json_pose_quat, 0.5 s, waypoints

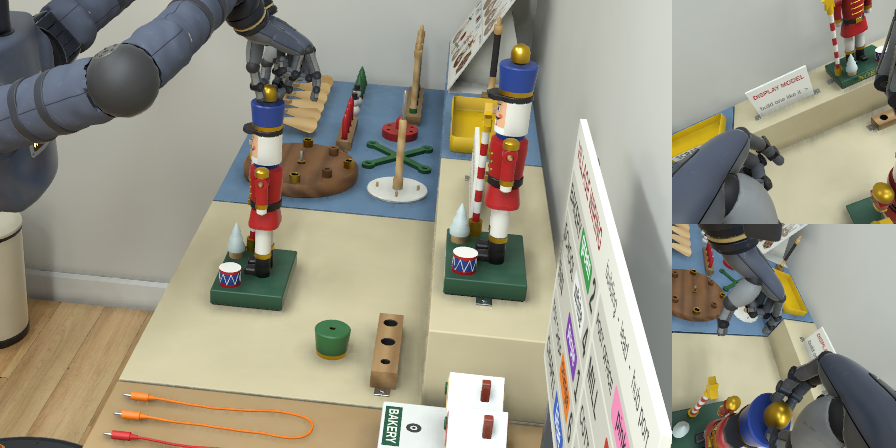R 503 27 361, -1 0 -100, 72 69 -1, 19, tips 14 27 124, 25 62 126, 6 60 125, -10 40 59, -21 40 54. L 526 174 312, 1 -24 -97, -100 -4 0, 47, tips 15 -4 124, 15 -89 125, 6 -43 74, -10 -40 66, -22 -39 60. Base. Camera 668 -1728 953, -2 90 -42, 100 5 5
{"right": {"position": [0.503, 0.027, 0.361], "rotation": [0.004, -0.392, -0.920, 0.001], "gripper": 0.019, "thumb": [0.014, 0.027, 0.124], "index": [0.025, 0.062, 0.126], "middle": [0.006, 0.060, 0.125], "ring": [-0.010, 0.040, 0.059], "little": [-0.021, 0.040, 0.054]}, "left": {"position": [0.526, 0.174, 0.312], "rotation": [0.086, 0.715, -0.689, 0.087], "gripper": 0.047, "thumb": [0.015, -0.004, 0.124], "index": [0.015, -0.089, 0.125], "middle": [0.006, -0.043, 0.074], "ring": [-0.010, -0.040, 0.066], "little": [-0.022, -0.039, 0.060]}, "base": [0.000, 0.000, 0.000]}

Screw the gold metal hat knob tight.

{"right": {"position": [0.504, 0.028, 0.361], "rotation": [0.004, -0.474, -0.881, 0.000], "gripper": 0.005, "thumb": [0.018, 0.047, 0.119], "index": [0.022, 0.051, 0.122], "middle": [0.005, 0.053, 0.121], "ring": [-0.009, 0.041, 0.057], "little": [-0.021, 0.041, 0.052]}, "left": {"position": [0.526, 0.175, 0.312], "thumb": [0.014, -0.004, 0.124], "index": [0.015, -0.090, 0.126]}}
